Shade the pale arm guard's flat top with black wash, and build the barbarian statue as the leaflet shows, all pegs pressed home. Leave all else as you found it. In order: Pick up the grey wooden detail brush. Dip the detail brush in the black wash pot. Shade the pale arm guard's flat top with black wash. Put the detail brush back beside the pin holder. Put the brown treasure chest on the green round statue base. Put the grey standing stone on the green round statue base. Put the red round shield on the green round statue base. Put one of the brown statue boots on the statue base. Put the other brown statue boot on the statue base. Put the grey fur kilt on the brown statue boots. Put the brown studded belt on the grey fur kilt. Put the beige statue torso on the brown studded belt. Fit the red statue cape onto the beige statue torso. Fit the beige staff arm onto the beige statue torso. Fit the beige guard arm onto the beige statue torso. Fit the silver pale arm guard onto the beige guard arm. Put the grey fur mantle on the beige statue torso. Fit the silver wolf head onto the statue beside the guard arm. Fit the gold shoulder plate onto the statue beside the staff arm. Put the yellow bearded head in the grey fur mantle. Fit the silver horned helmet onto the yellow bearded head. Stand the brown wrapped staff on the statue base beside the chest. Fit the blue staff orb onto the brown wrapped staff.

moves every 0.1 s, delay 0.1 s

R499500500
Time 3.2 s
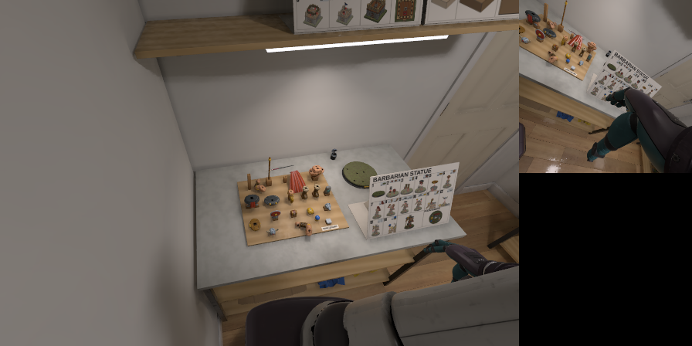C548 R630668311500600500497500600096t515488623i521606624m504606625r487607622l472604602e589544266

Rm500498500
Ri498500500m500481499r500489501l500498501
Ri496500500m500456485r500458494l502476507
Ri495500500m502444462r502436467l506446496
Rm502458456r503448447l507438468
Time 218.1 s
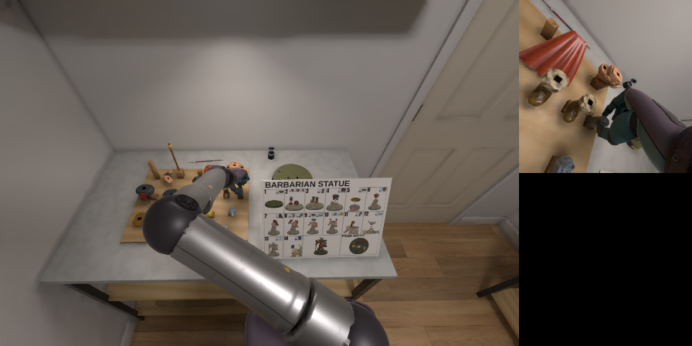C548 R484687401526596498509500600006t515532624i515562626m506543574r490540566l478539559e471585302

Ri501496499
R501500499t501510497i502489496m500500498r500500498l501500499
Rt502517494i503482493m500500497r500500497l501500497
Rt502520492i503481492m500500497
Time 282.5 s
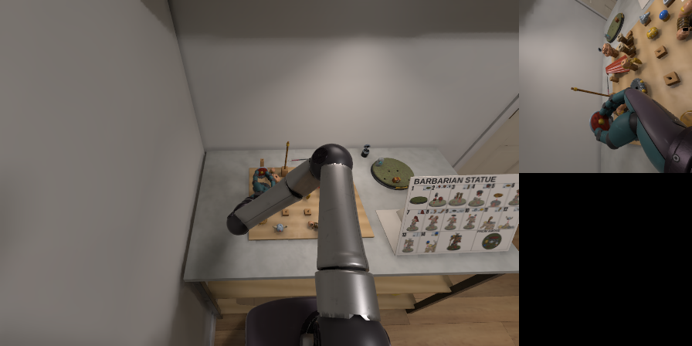C549 R503669393484492598589542517029t516524624i523564624m506572626r490543556l478542550e543600345

R501514494
R501509498
R501505499
hold
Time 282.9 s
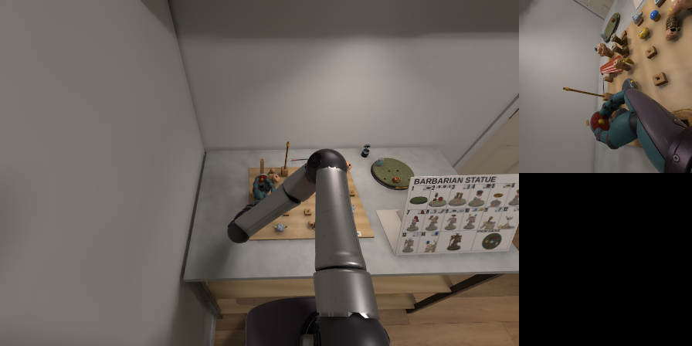C549 R503673392484492598589541517029t516524624i523564624m506572626r490543556l478542550e542604345

R501500499
hold
hold
R501500499
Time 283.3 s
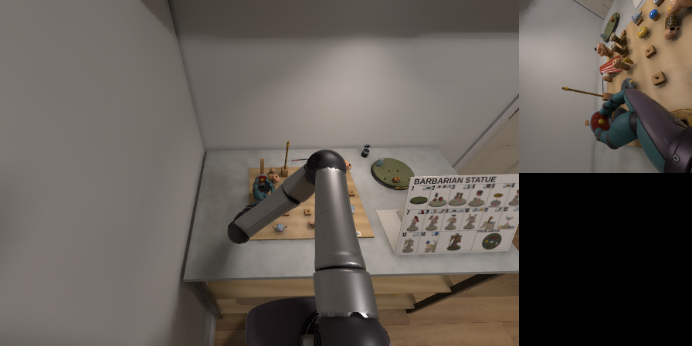C549 R503674392484492598589541517029t516524624i523564624m506572626r490543556l478542550e542604345

R501503499
R501505499
R501506499
R501506500
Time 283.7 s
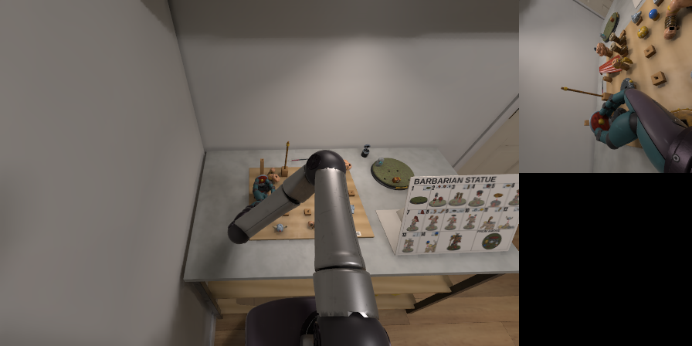C549 R503675392484492598589541517029t516524624i523564624m506572626r490543556l478542550e542605345

R500506500
R500505500
R501504499
R501503499
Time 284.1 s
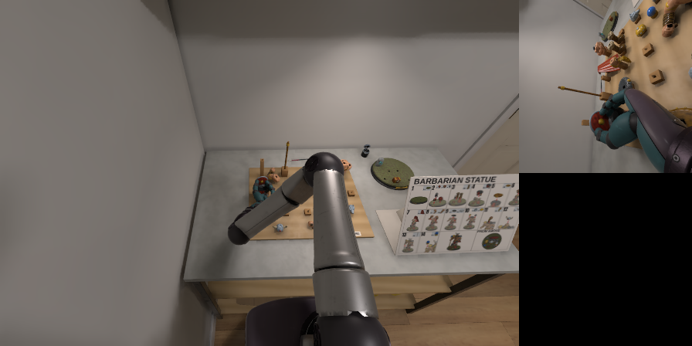C549 R502677392485492598589541517029t516524624i523564624m506572626r490543556l478542550e541607346

R501502499
R501502499
hold
hold
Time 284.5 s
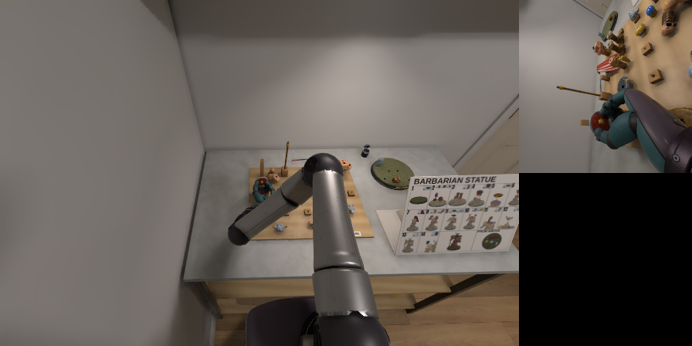C549 R503678392485492598589541517029t516524624i523564624m506572626r490543556l478542550e541607346

R501499499
hold
hold
hold
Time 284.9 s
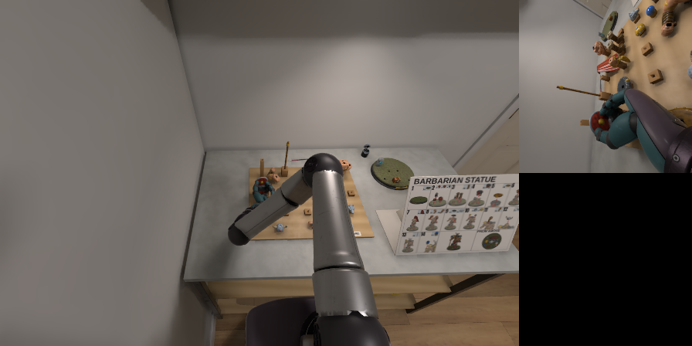C549 R503678392485492598589541517029t516524624i523564624m506572626r490543556l478542550e541607346

hold
hold
Rm500493498l500500501
Rt500505499i500504500m500496498r500498502l501498502
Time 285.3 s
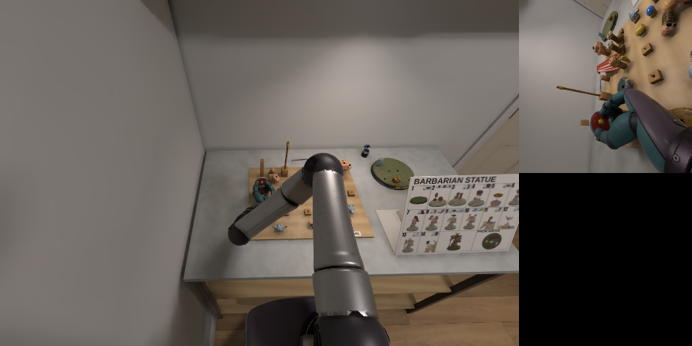C549 R503677392485492598589541517029t516524624i523564624m506572626r490543556l478542551e541607346

Rt499497500i500509501m500502499r500499504l501497507
Rt499493500i501512501m500504499r500499506l501498507
Ri501511501m500505500r500499505l501499506
Rt499494501l501500504
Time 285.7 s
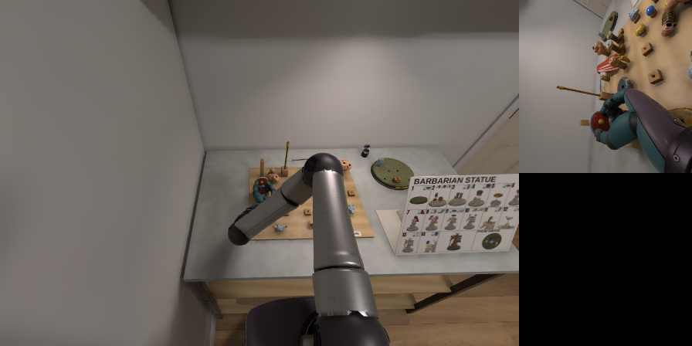C549 R503677392485492598589541517038t515520624i524573625m506573625r490542561l478539557e541607346

Rt500498501i500502501m500504501r500500502l500500502
Ri500499500r500500502l500500501
Rm500504501r500500502
hold
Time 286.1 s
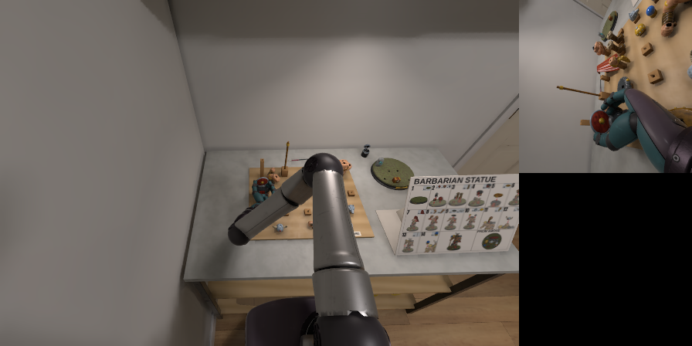C549 R503677392485492598589541517044t515517625i524576625m507576625r490541564l478539560e541607346

R501499498r500500501
R502497493r500499501
R503495488m499502500
R504492484500499500500
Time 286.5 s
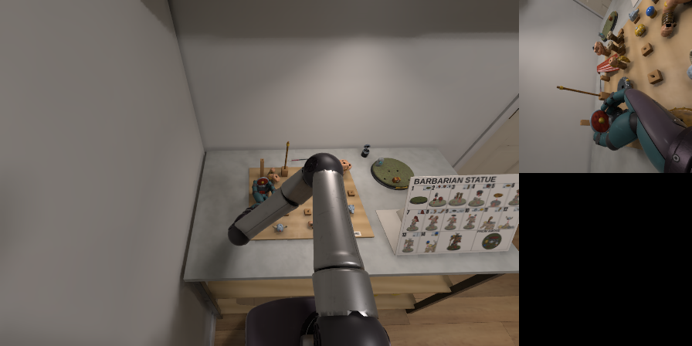C549 R503677391484492598589541517045t515517625i524576625m506579626r490540566l478539560e541607346

R504490484498497500500m500498499
R504489488495493499500
R504489493491488498500
R504489496488484497500m500499500
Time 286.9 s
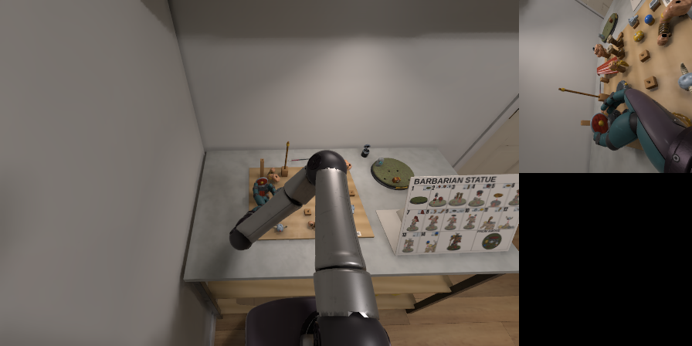C549 R504674386478497597588541521044t515517625i524576625m506577625r490540566l478539560e545601345

R504488498487482496500
R504487498486481495500
R504487499486480494500
R503487499486480493500
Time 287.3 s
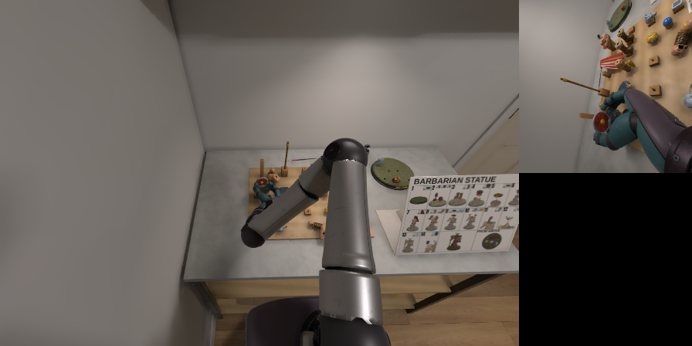C549 R504671386460512591585541532044t515517625i524576625m506576625r490540566l478539560e553586340

R503487500487480492500
R503487500488480492500
R503487500488480491500
R503487500488480490500
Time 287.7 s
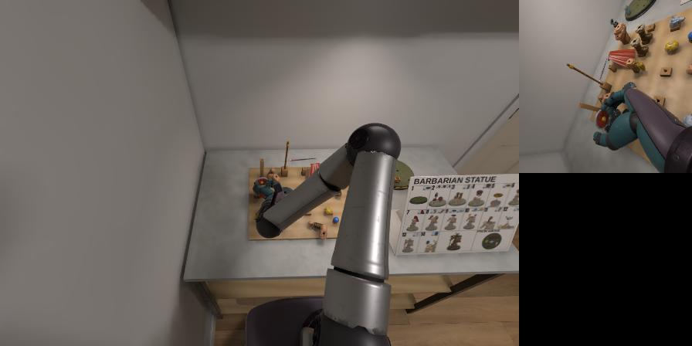C549 R504668386441531575579539547044t515517625i524576625m506576625r490540566l478539560e560571331

R502487500488480490500
R502487500489480489500
R502487501490480489500
R502487501491480488500
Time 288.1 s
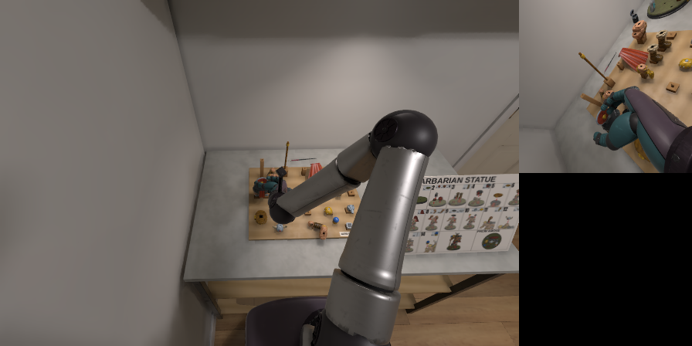C549 R504665386432545557573537558044t515517625i524576625m506576625r490540566l478539560e562558321

R502487501492481487500
R501487500492481487500
R500487500493480486500
R500487501493480486500
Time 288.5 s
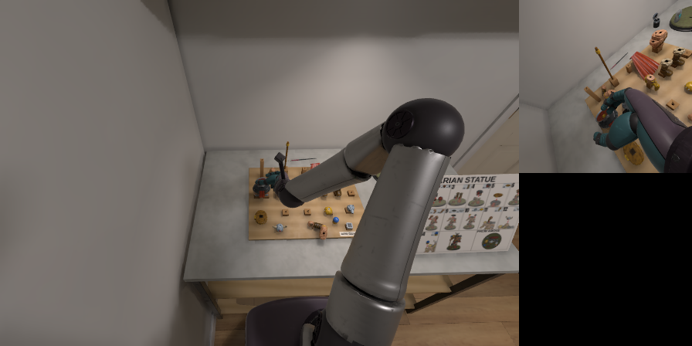C549 R504661385429560536564533570044t515517625i524576625m506576625r490540566l478539560e558548312

R500487501494480486500
R499488501495480486500
R499488501497480485500
R499488502498481485500
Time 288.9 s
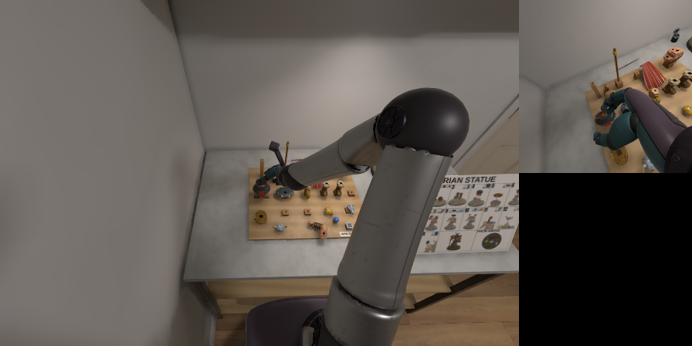C549 R504658385434573516551528581044t515517625i524576625m506576625r490540566l478539560e549542307

R499488504498481485500
R498490506499481485500
R498492508500480485500
R497496508501480485500
